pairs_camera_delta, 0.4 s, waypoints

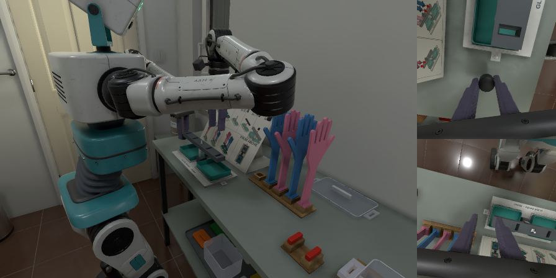R 27 -47 714, -2 92 39, -59 -32 74, 38. L -137 -18 1157, -1 92 40, -67 28 -68, 32. Base. Camera 497, 2 -92 -39

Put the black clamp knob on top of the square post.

R: position x=+0 y=+0 z=+0 | L: position x=+17 y=-63 z=-84 rotation rx=+0.3 ry=-4.1 rz=-1.2 grip=-32
